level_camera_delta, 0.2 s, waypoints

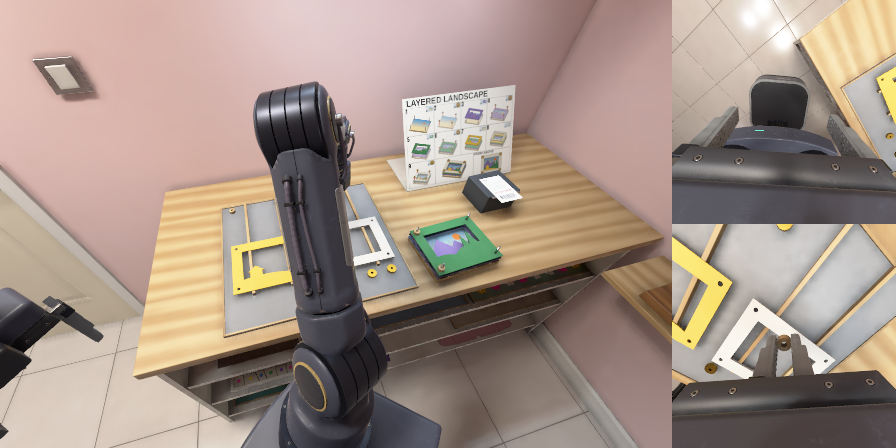R -8 578 602, -1 100 0, 52 0 86, 16. L -361 400 105, 0 100 0, 43 0 90, 110. Base. Head -64 48. Camera 691, 0 74 67, 100 0 0

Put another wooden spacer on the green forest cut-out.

R553500501500507499484 L500500500500500500500 B500500500 E501500
